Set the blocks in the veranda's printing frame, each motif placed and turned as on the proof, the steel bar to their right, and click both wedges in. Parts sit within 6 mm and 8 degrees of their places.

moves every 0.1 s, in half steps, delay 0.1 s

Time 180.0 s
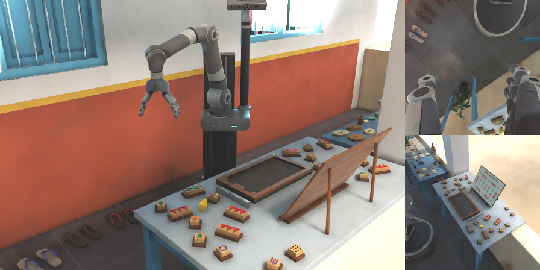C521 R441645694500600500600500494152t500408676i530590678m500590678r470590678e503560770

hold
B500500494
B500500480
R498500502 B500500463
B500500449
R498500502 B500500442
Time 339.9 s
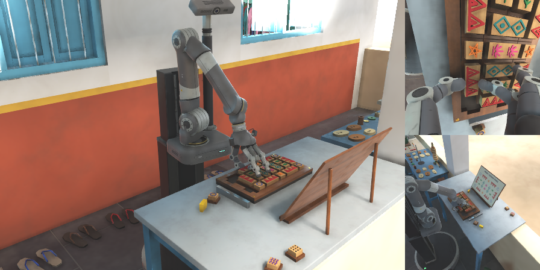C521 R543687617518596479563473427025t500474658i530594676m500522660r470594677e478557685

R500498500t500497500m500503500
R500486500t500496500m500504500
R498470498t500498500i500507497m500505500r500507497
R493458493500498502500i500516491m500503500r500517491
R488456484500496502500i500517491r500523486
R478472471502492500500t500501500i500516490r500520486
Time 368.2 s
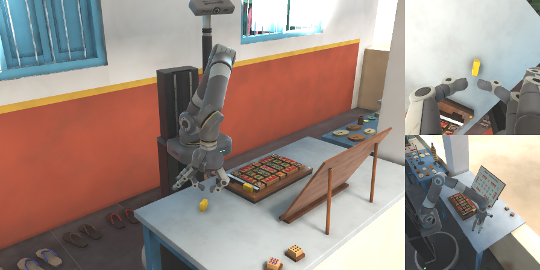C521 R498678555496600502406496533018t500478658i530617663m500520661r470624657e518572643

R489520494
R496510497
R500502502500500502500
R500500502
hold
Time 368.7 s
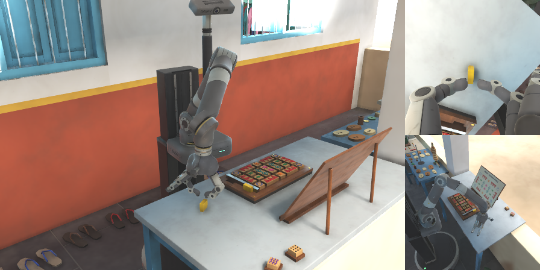C521 R495682553496600502408496540018t500478658i530625657m500520661r470624657e519574640

hold
R502520502
R502536502
R502532500
R500520500t500504500m500495500
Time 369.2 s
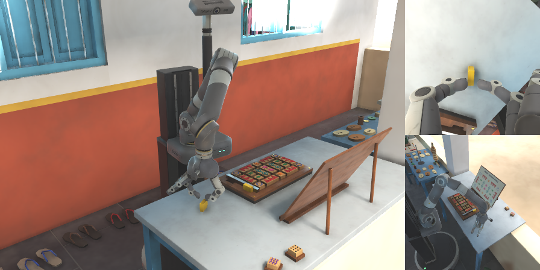C521 R495686553496600502408495540018t500478658i530625657m500520661r470624657e520575639

R500510502t500505500m500494500
hold
Rt500504499m500494499
R500500500t500500499m500497498
Rt500501498i500498502m500494497r500496503
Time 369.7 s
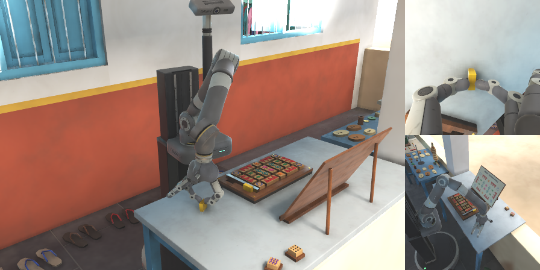C521 R495689554496600502408495540009t500482658i530625657m500515661r470624657e521576638

Rt500503498i500496503m500494497r500494505
Ri500495504m500495498r500494505
Ri500496503m500495498r500495504
R500498500t500505498i500493505m500494498r500494504
R500486500i500492506m500493497r500494505
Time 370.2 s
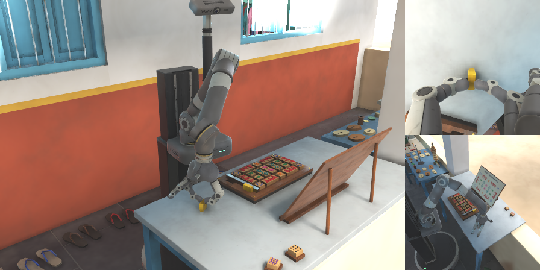C521 R495689554496600502408495540008t500482658i530620661m500513660r470618662e521576638

R502470500t500506497i500492506m500492496r500495504
R505452507500496500500i500493505m500491495r500495504
R510442517500488500500t500507496i500494504m500490495r500494504
R520444533500476500500
R530454546500464500500t500508496i500495503m500488494r500495503
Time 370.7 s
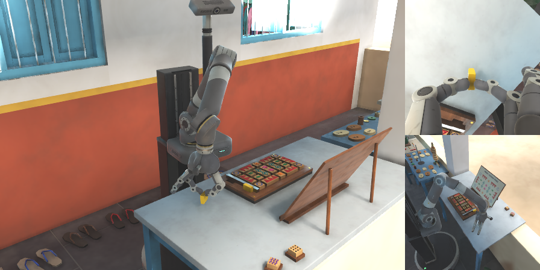C521 R497679555496600501407496536008t500482658i530609669m500513660r470611668e518572644

R540474560502454500500i500495503r500495503
R549492573502444500500t500509495i500495503m500487493r500495503
R556500582502438500500i500495502m500486492r500495503
R557500586502436500500t500510494i500496502r500495503
R553500584502436500500i500495502m500485491r500495502
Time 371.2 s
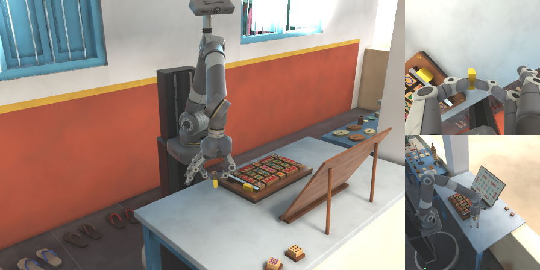C521 R509673573496600499401496489007t500482658i530603673m500513661r470604672e506561663

R550500577502440500500
R544500566502452500500t500511494i500496502m500484491r500496502
R534502551502462500500i500497502r500496502
R522512535502474498500
R513522522502484498500
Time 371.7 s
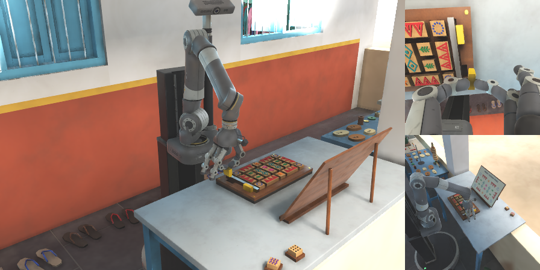C521 R522673593496600497419495441007t500482659i530597675m500513661r470597675e490557675

R507520511
R504510503500498500500
hold
hold
R504514497509500507500
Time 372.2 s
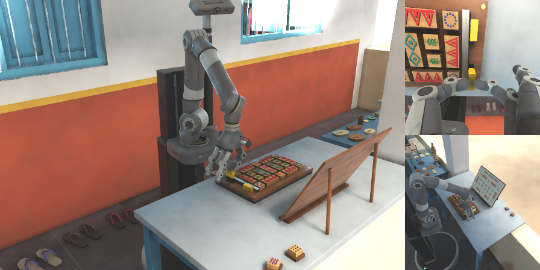C521 R524677596497600497424495435007t500483659i530596676m500513661r470595676e490557675

R507528493516500514500
R509528491515500512500
R504518497507500507500
R500508498
R503504496498500500500
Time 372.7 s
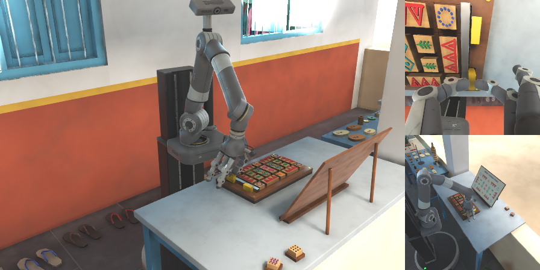C521 R525682595488599507425496434007t500483659i530596676m500513661r470595676e505560668

R500502500491500493500
R496504503484500486500
R493508505485500488500
R496512503491500493500
R500508502497500496500
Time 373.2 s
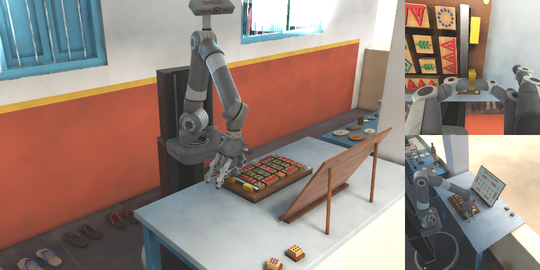C521 R524684595495600498424495435007t500483659i530596676m500513661r470595676e498558671

hold
hold
hold
R498508500t500514491i500499500m500479487
R498514500t500515490m500478486
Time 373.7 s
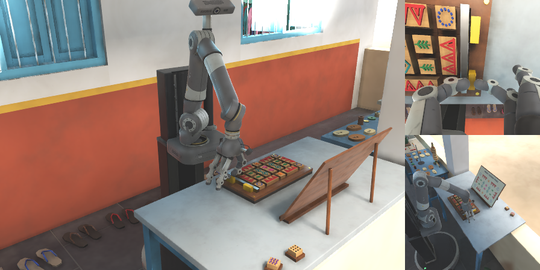C521 R524685595497600496424495435007t500483659i530596676m500513661r470595676e496558672

R500518502m500477486
R500522502
hold
R500520500
hold
hold
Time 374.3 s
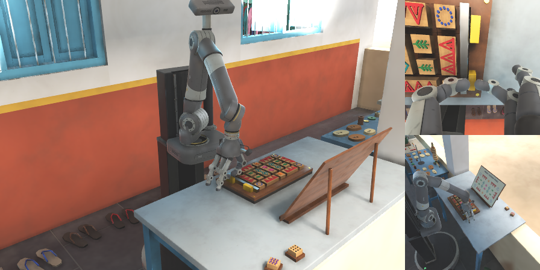C521 R524686595498600496424496435008t500483657i530595676m500514659r470595676e497558672

R500508500
R500498500
R500496500
R500496500
R500496500m500477485
hold
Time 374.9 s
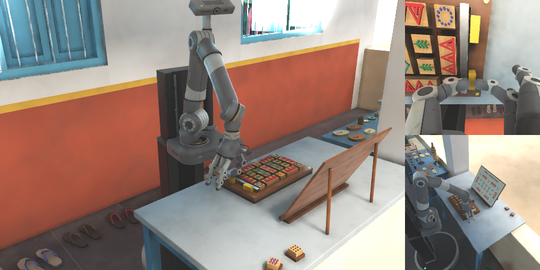C521 R524685595497600496424495435007t500483659i530595676m500513661r470595676e496558672

hold
R500500500t500508496m500487493
R500502500t500499500m500499500
Rt500498500m500501500
R500500500t500497500m500503500
Rt500496500m500505500
R500496500t500496500i500509496m500507500r500508496
R500486500t500498499i500517491m500504499r500517491
R500474500t500498499i500517491m500503499r500520489
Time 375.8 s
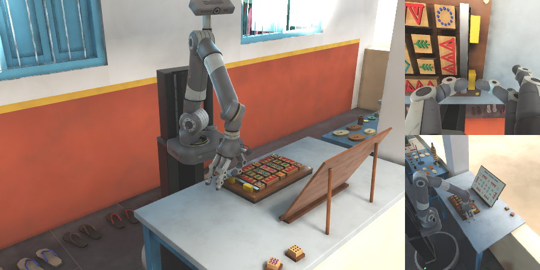C521 R524685595497600497424495435015t500479659i530596676m500517661r470596676e496558672

R506458501t500491500i500516489m500510499r500517489
R516440502t500484502i500514490m500518503r500512491
R532422504t500482509i500511491m500524516r500509493
R546410504502500500500t500481516i500508494r500507494
R562404504504500499500
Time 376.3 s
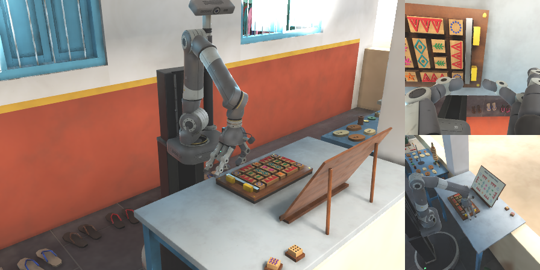C521 R528671595497600496424495435045t500466660i530621661m500535665r470621661e488557676

R576402504i500502498m500503504
R580404507504500499500
R578410508t500498501
R570424505504498499500t500502498
R558442504t500500499
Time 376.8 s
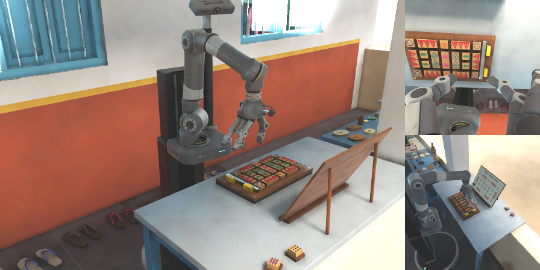C521 R547644597499600498424498435071t500452675i530624657m500546677r470624657e490557676

R542462504502500498500
R526476503
R514488500
R506496499
R502500500
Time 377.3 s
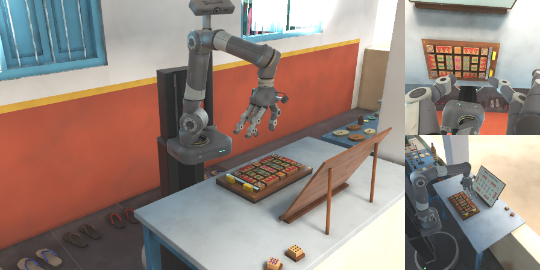C521 R557634598500600500424499435070t500452674i530624657m500546677r470624657e496558675

R500498500500500498500
hold
hold
hold
hold
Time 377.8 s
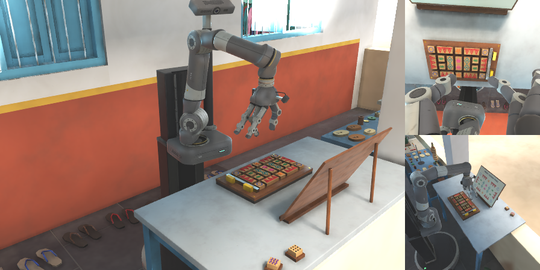C521 R558633598500600500424500435070t500452674i530624657m500546677r470624657e496558675

hold
hold
hold
hold
hold
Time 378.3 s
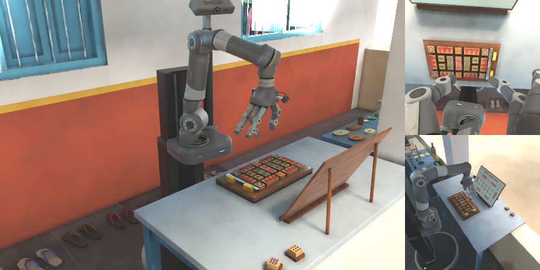C521 R558633598500600500424500435070t500452674i530624657m500546677r470624657e496558675

hold
hold
hold
hold
hold
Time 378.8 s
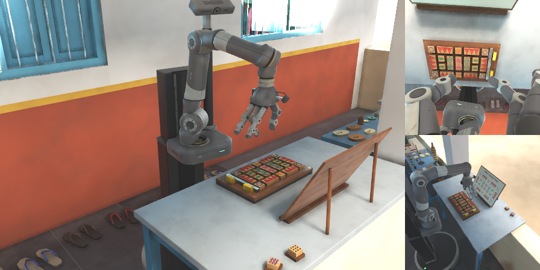C521 R558633598500600500424500435070t500452674i530624657m500546677r470624657e496558675

done
